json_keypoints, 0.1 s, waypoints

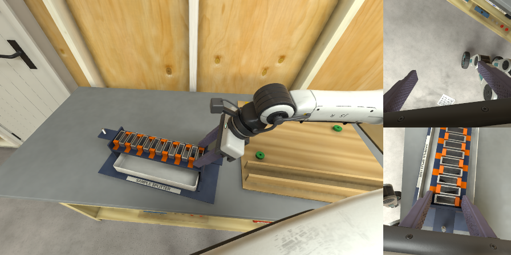R 383 -126 127, 26 43 -87, 85 -52 0, 62. L 180 450 235, 0 0 -100, 29 -96 0, 128. Base. Head -17 48. Camera 145 -23 540, 63 -20 -75, -30 -96 0
{"right": {"points": [352.1, -177.7, 230.6, 348.6, -105.1, 126.7, 418.3, -147.7, 126.8]}, "left": {"points": [180.4, 449.6, 355.1, 201.6, 378.7, 235.1, 158.6, 520.4, 235.2]}, "base": [0.0, 0.0, 0.000], "head": [-0.301, 0.846]}

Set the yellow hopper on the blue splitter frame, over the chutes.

{"right": {"points": [353.9, -182.5, 246.6, 350.2, -109.7, 142.9, 419.9, -152.4, 142.6]}, "left": {"points": [180.1, 449.8, 354.9, 200.4, 378.7, 234.8, 159.6, 520.9, 234.9]}, "base": [0.0, 0.0, 0.001], "head": [-0.299, 0.846]}
